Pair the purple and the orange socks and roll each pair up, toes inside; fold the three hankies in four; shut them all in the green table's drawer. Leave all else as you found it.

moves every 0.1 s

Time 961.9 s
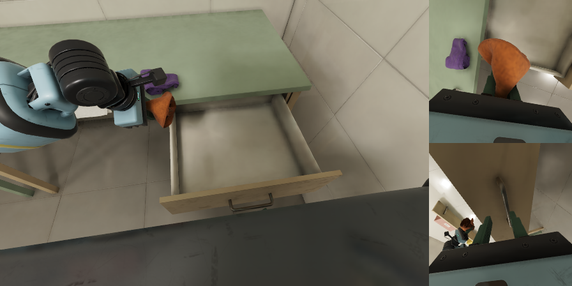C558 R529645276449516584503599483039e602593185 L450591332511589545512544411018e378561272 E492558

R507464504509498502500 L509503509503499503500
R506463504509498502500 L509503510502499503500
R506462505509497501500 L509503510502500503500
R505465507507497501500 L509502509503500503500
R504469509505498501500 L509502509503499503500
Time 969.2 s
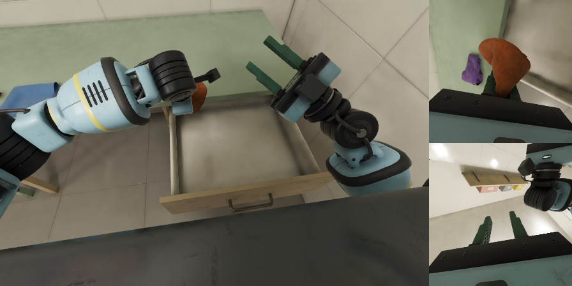C558 R510546326419462545442562447039e595609252 L469597351492581558512559420017e404562287 E492558

R500474502483486521500e510488519
R502475505481486521500e510486519
R503479509480487520500e509486518
R504483513478488519500e509486518
R505487518476488519500e510484518
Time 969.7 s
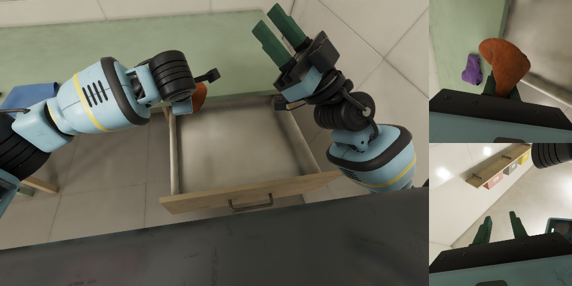C558 R512533331427447544444509418039e600602262 L469597351492581558512559420017e404562287 E492558

R505491521475489518500
R505495526472490517500
R505500527471491515500
R506505527471493514500
R506510527470495513500
